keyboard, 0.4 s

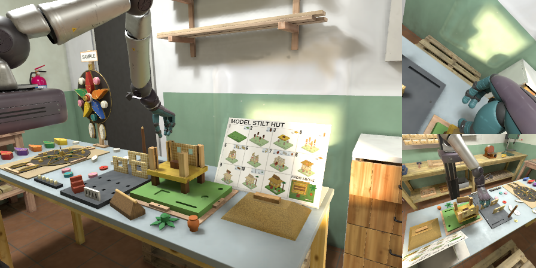R -171 268 1156, 2 100 0, 56 -1 83, 25, tips 15 27 124, 24 67 126, 7 67 125, -10 40 66, -21 39 60. Base. Camera 455, -1 23 97, 100 4 0

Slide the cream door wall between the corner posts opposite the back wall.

> a63 f41 w55 j1
